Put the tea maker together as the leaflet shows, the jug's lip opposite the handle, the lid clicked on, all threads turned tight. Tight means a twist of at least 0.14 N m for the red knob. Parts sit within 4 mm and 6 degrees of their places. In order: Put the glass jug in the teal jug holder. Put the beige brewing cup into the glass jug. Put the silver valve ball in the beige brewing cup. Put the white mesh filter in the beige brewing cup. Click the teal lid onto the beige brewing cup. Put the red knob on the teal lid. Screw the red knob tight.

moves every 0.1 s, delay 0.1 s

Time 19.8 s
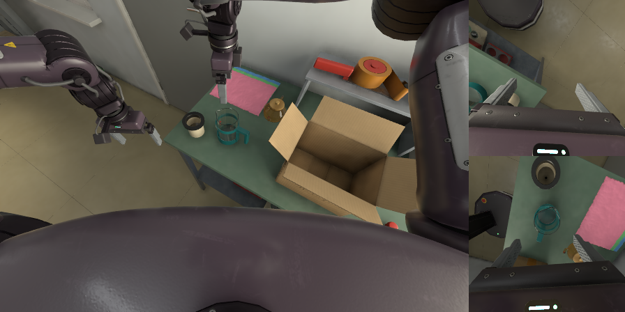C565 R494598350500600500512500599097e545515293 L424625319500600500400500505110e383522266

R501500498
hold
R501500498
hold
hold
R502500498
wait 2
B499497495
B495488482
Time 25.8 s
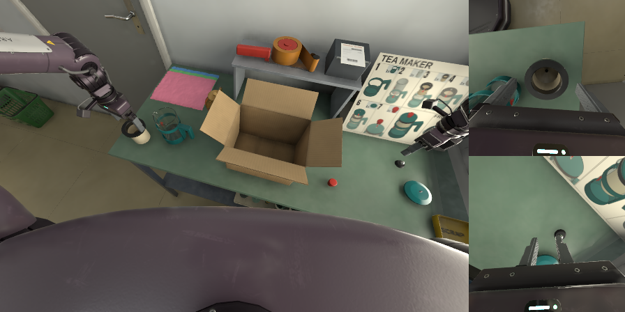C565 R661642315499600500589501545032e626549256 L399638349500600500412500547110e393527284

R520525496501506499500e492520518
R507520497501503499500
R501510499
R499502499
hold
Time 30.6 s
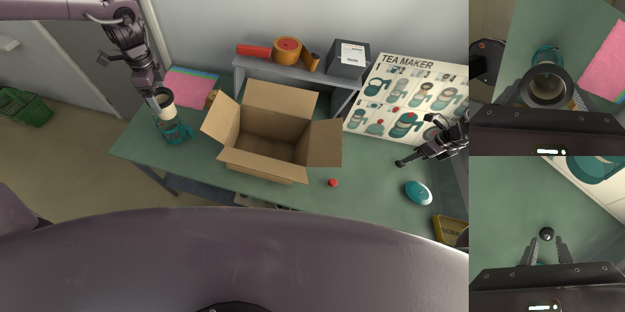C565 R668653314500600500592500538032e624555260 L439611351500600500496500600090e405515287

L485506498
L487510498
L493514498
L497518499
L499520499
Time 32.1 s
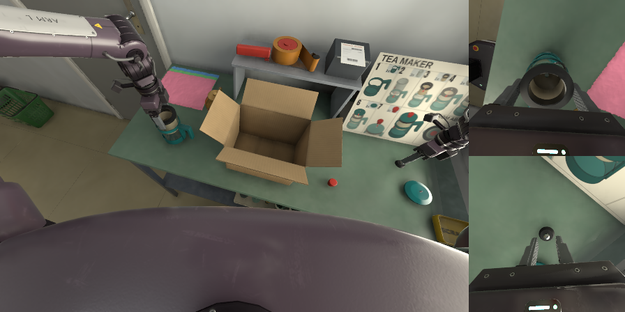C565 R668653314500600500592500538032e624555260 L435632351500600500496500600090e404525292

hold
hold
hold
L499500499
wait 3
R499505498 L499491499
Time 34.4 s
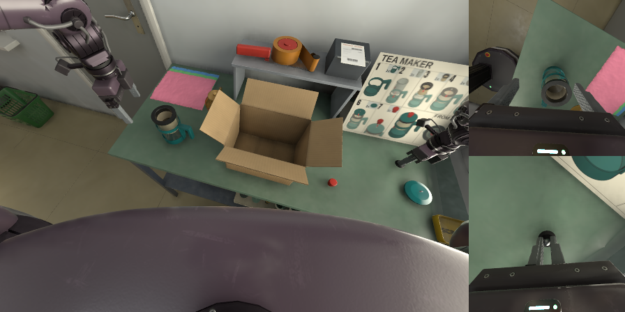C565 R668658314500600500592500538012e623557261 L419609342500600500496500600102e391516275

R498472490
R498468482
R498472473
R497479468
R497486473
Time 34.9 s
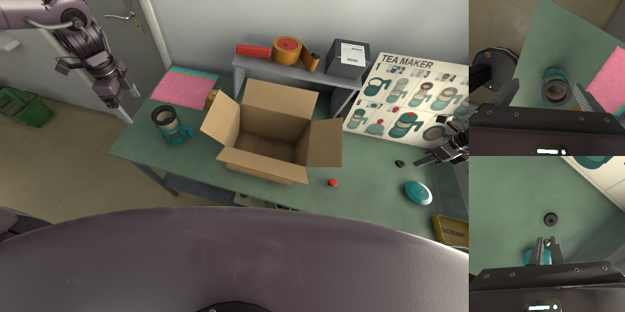C565 R668644304500600501592500538012e629551244 L419609342500600500496500600102e391516275

R498491482
R499495492
R499498497
hold
hold
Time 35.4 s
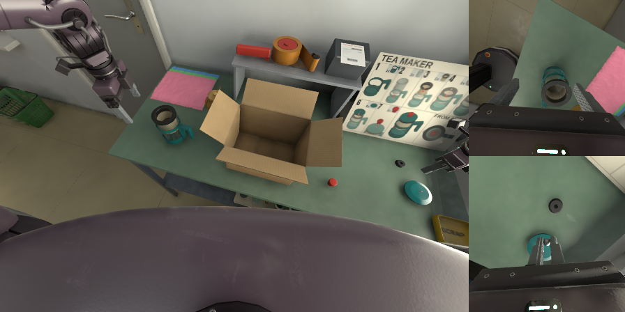C565 R667642299500600500592500538012e630551239 L419609342500600500496500600102e392516275

hold
hold
R499498499500500499500 B501503501
B504513504
B509528508
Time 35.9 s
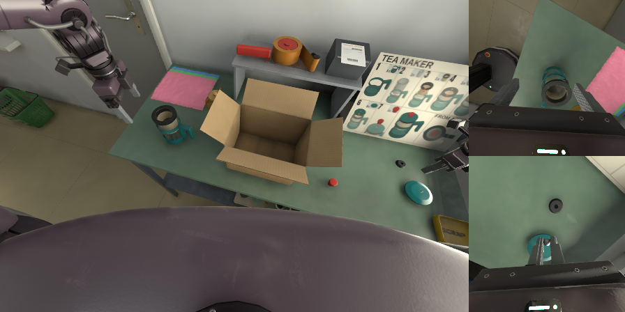C564 R666643299500600500592500538012e628551239 L418609342500600500496500600102e390516276

B513541513
B515550516
B516554517
B516554517
B515549515
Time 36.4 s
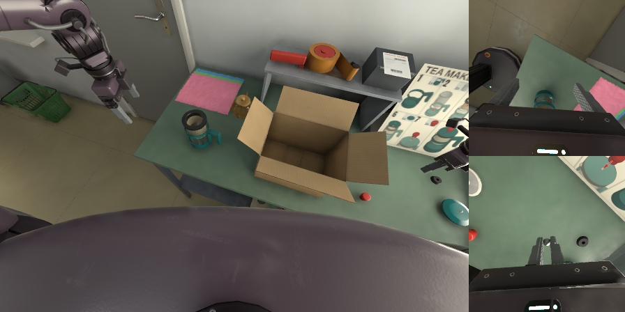C565 R667641299501600500592499538012e631551238 L419610342500600500496500600102e393516275

R503502497 B512541513
B509529509
B505514505
hold
hold
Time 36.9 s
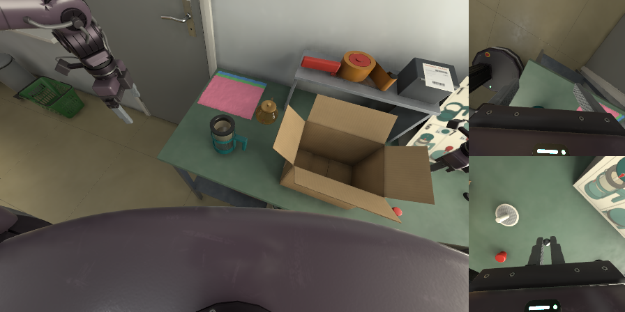C565 R668641299501600500592499538012e632551238 L420610342501600500496500600102e393516274

hold
hold
hold
hold
hold
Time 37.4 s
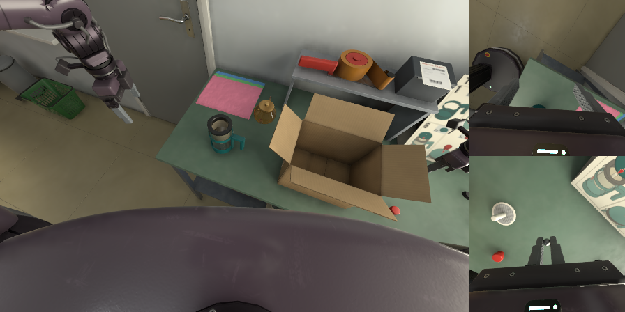C565 R667642299501600500592499538012e630551238 L419609342500600500496500600102e392516275

hold
hold
R498498500
R492491505
R486483511500499500500
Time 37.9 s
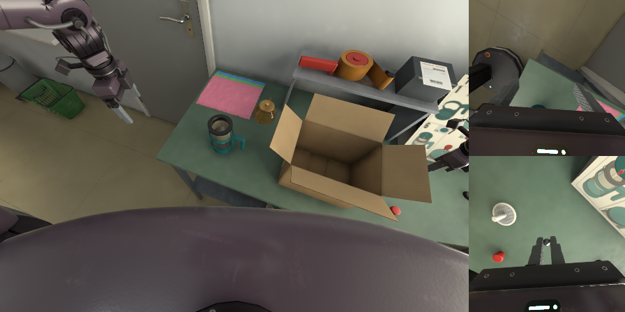C565 R666641300500600500592500538012e630551239 L419609342500600500496500600102e391516275

R479475518500498500500
R473470523500498500500
R471469524500498500500e496489515
R472469523500497500500e495480518 Le502501503
R472467524500497500500e493474520
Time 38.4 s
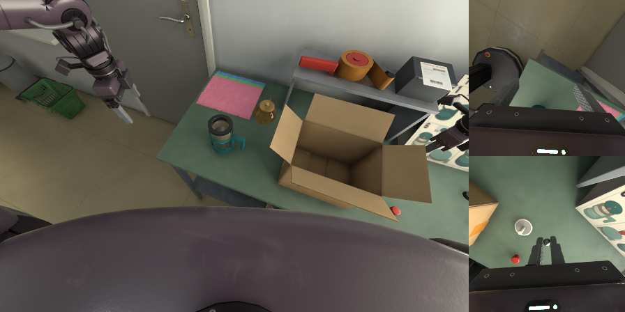C565 R653626313500600500591499542012e629545244 L419609342500600500496500600102e392516275

R471465525500498500500e490470523
R469465525500498500500e487468525
R469464526500498500500e484469526
R468465526500498500500e481470527
R467467525500497500500e479473527
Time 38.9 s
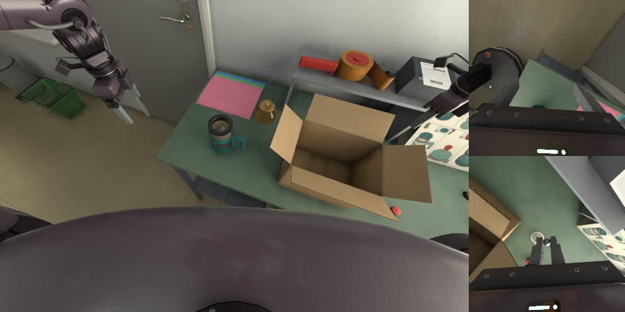C565 R637607327501600500589499546012e622529255 L419609342500600500496500600102e392516275

R464469524e478476525
R460473523500498501500e478479524
R456478520500497501500e479483522
R452484517500497500500e481488519
R450490513500498500500e483492517
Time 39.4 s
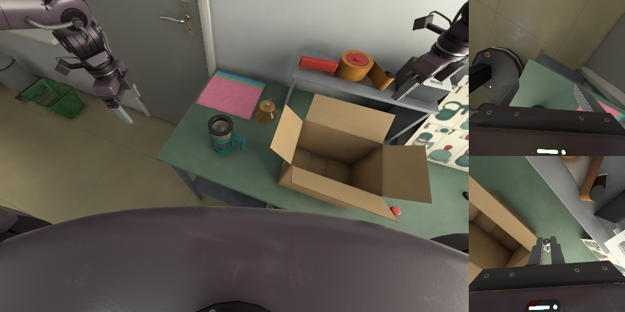C565 R615594340501600500587500550012e612518266 L419609342500600500496500600102e392516275

R449495510500498500500e484494516
R448499508501497500500e485496515
R447502507501497501500e481492515
R447503506500498501500e478491517
R447502506500498500500e477495519
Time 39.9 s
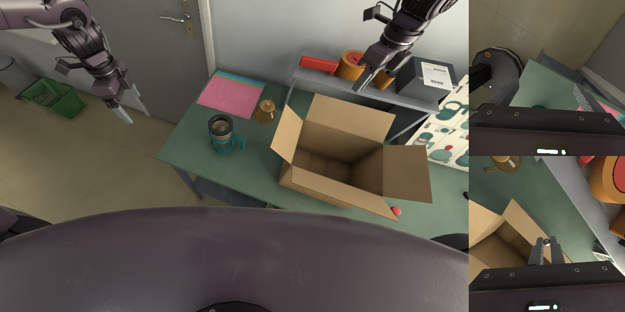C565 R586594346501600500584499554012e603514273 L419609342500600500496500600102e392516275

R447502506500497500500e477498519
R448502506500497501500
R448503505500498501500
R449505503500498501500
R449507500501498500500
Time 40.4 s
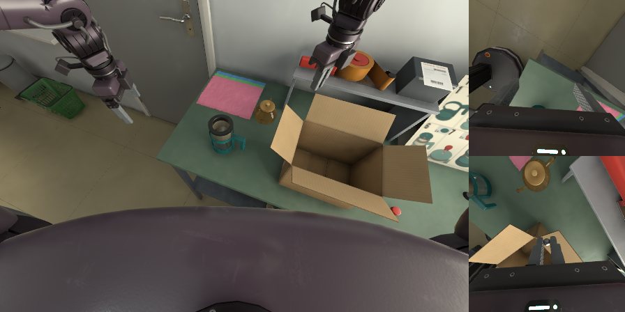C565 R557596349500600500582500558012e591513283 L419609342500600500496500600102e392516275

R448509498501497500500
R449510496
R450512494500498501500
R451514491500497501500e470506514
R452516489500497500500
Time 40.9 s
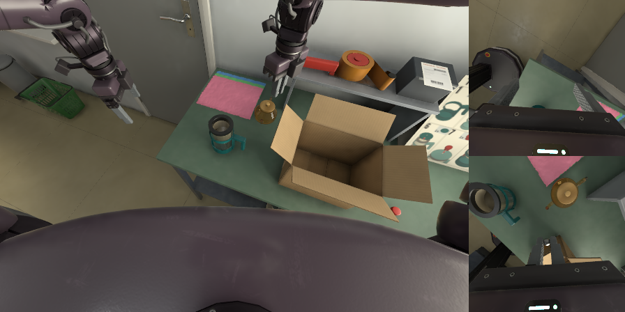C565 R528602347500600500579500562012e576516291 L419609342500600500496500600102e392516275

R452517488500498500500
R452517488500498501500
R452516488501498501500
R453516488501498500500
R455517489500497500500
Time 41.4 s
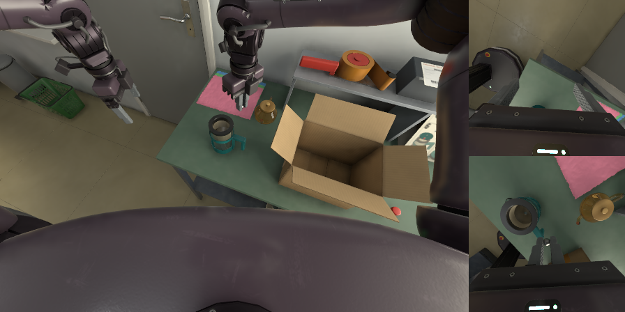C565 R501612342501600500576499565012e559522297 L419609342500600500496500600102e392516275

R458519490500497501500
R471520492
R487519496
R498513498
hold
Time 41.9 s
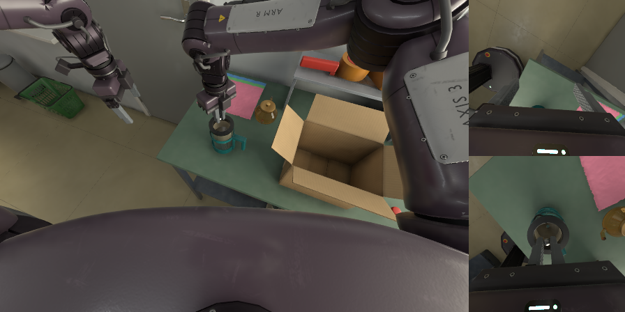C565 R488622339500600500575500567012e548529299 L420609342500600500496500600102e393516275

hold
hold
hold
hold
R502500499
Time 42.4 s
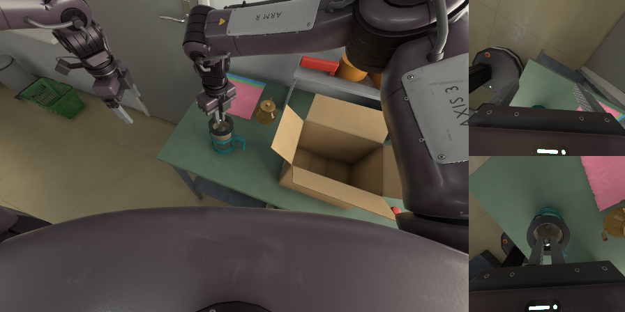C565 R488622339500600500575500567012e548529299 L420609342500600500496500600102e393516275

R503500499
hold
hold
hold
R502509499
R502520499
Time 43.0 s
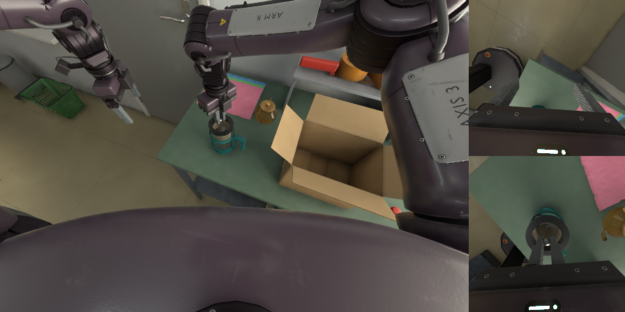C565 R488623339500600500575500567012e548530299 L419609342500600500496500600102e392516275

R502528498
R502529499
R502527498
R502522498
R501516499
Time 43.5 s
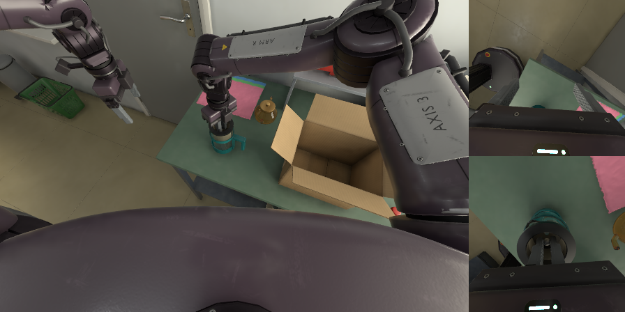C565 R489638339500600500575500567012e547538301 L420609342500600500496500600102e392516275

R501512499
R501506498
hold
hold
R501499499
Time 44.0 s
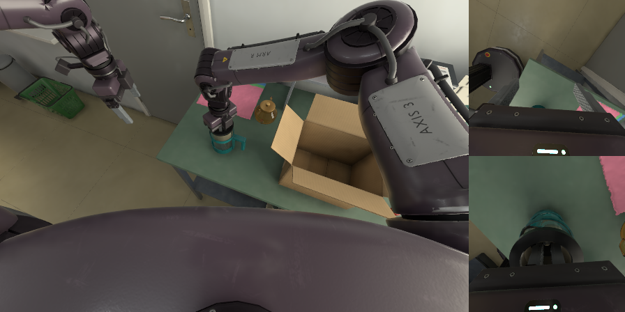C565 R489642339500600500575500567012e547540302 L420609342500600500496500600102e392516275

hold
R501499499500499500510
R501499499500499500505
hold
R501500498
hold
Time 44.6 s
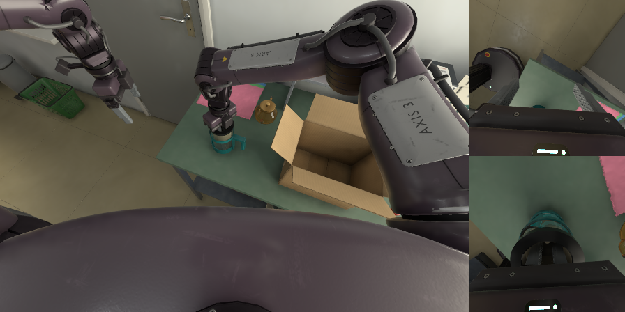C565 R489642339500600500574500567017e546540302 L420609342500600500496500600102e392516275

hold
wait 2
R501488499
R501475499
R501464499
R503458498500501499519e501475494
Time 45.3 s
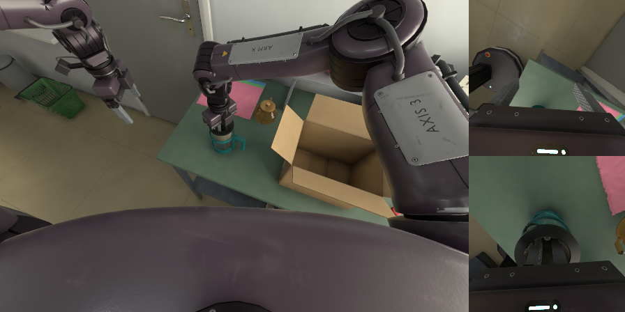C565 R489635339500600500574500567017e548535301 L420609342500600500496500600102e392516275

R510456497500503499500e508472493
R519458497500506500500
R532463496500511500500
R543467496500514500500e536478491
R547469495500515500500e537476487
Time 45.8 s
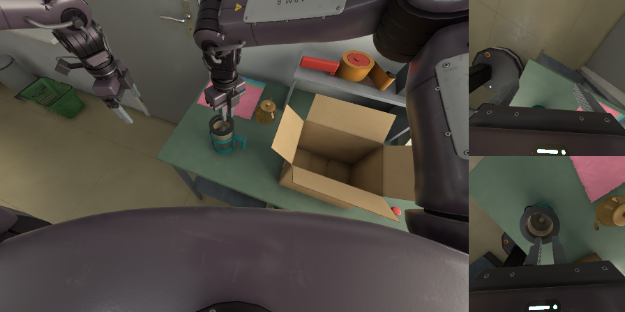C565 R499613338500600501582499557033e562521296 L420609342500600500496500600102e393516275

R548471494500516500500e535476483
R548474494500517500500e535479481
R550477495501518500500e537486481
R552481496502519500500e539493481
R555486496502520500500e537493478
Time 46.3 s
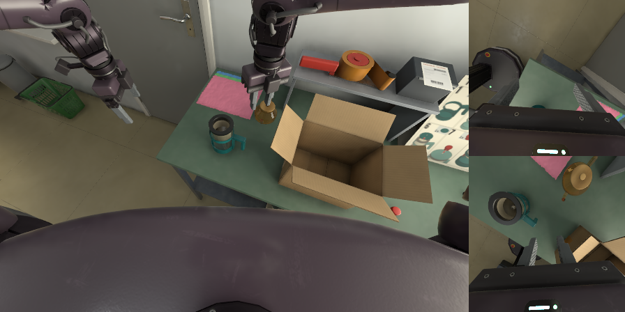C565 R526599336500600502596499528036e584511285 L419609342500600500496500600102e392516275

R555490496503521501500e535493475
R555494495503522501500e535499475
R556497495504523500500e534506476
R556499496504523500500e533510476
R556500496504523500500e531512476
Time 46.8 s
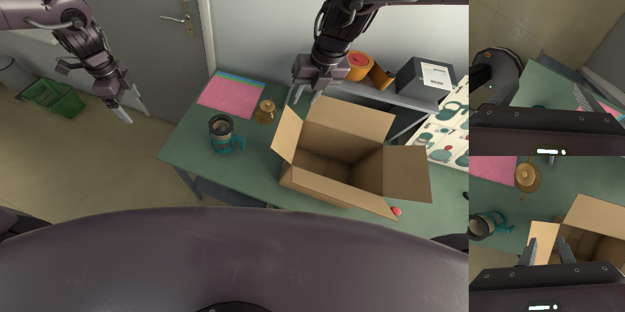C565 R556595334501600509599500486036e604511270 L419609342500600500496500600102e392516275

R556500496505523500500e528513476
R556500496505523500500e525513476
R555500496505523500500
R555499496504523500500
R556499496504523500500
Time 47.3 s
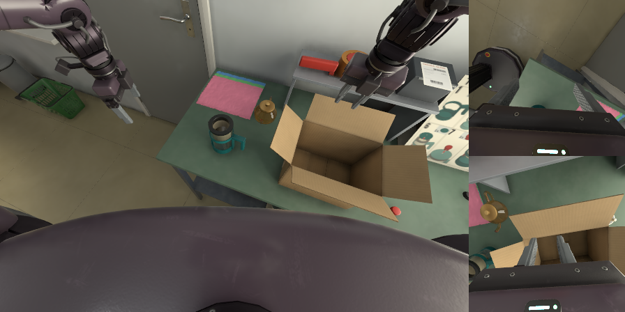C565 R586595332505599516584504445036e619520255 L419609342500600500496500600102e392516275

R556499496505523500500
R556500495505523500500e512515481
R556501495504523500500e509512484
R555503495504523501500e508513487
R553508492503522501500
